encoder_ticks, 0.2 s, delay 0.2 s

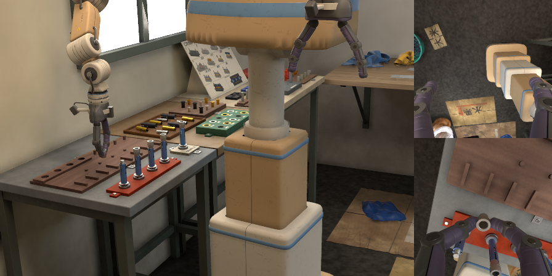R joints 26 72 -77 104 -44 -26 -96, 193 -445 96, 1 0 -100, -92 -40 0, 15, tips 0 -15 145, 0 16 146. L joints 117 48 -102 133 -84 19 -95, 294 285 415, 0 0 -100, 0 -100 0, 126, tips 0 75 146, 0 -74 147. Torso joints 731. Base. Camera 1383 713 641, -79 -53 -30, -54 84 -3
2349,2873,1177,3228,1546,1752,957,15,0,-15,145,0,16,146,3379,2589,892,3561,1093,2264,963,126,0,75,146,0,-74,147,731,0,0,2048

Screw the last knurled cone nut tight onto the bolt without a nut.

2413,2788,1190,3340,1371,1648,1062,0,0,-6,142,0,1,140,3379,2590,892,3562,1093,2264,964,126,0,75,146,0,-74,147,731,0,0,2048
